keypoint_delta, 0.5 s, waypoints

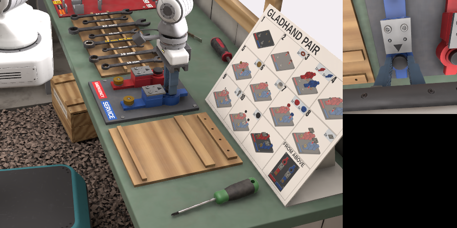R 37 719 1164, 1 100 0, -34 1 94, 26. Base. Camera 775, 3 57 82, 100 -5 0

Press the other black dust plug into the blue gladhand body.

R500512500494499515505499484 B500500500
